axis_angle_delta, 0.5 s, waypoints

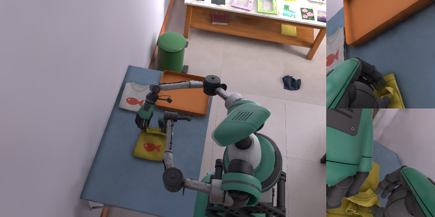R 603 -156 57, 1 27 -96, 25 93 27, 21, tips 15 29 125, 21 64 126, 4 64 126, -13 65 122, -28 67 109. L 478 -156 56, 0 27 -96, -27 93 26, 20, tips 15 -29 124, 21 -65 125, 4 -64 125, -13 -65 122, -27 -67 109. Base. Camera 347 862 1705, 9 -57 -81, -98 -21 4

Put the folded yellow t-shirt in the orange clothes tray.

right position: -0.3 2.9 0.4; gripper: 2.1; thumb: 0.0 0.0 0.0; index: 0.0 0.0 0.0; middle: 0.0 0.0 0.0; ring: 0.0 0.0 -0.1; little: 0.0 0.0 0.0
left position: 0.2 3.0 0.5; thumb: 0.0 0.0 0.0; index: 0.0 -0.1 0.0; middle: 0.0 0.0 0.0; ring: 0.0 0.0 0.0; little: 0.0 0.1 0.0
base: 0.0 0.0 0.0
